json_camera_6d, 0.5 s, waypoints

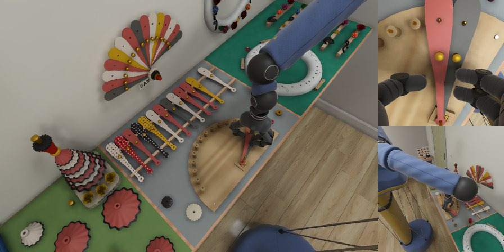R 249 51 868, 7 51 86, 91 31 -26, 40, tips 0 -32 158, 15 31 160, -15 30 160. Base. Camera 1590, -8 -51 -86
{"arm": {"position": [0.249, 0.051, 0.868], "rotation": [0.402, -0.800, 0.444, 0.913, 0.315, -0.260], "gripper": 0.040, "thumb": [0.000, -0.032, 0.158], "index": [0.015, 0.031, 0.160], "middle": [-0.015, 0.030, 0.160]}, "base": [0.000, 0.000, 0.000]}

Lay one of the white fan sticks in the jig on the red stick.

{"arm": {"position": [0.216, -0.029, 0.863], "rotation": [0.068, -0.863, 0.501, 0.995, 0.022, -0.098], "gripper": 0.041, "thumb": [0.000, -0.032, 0.158], "index": [0.015, 0.031, 0.160], "middle": [-0.015, 0.030, 0.160]}, "base": [0.000, 0.000, 0.000]}
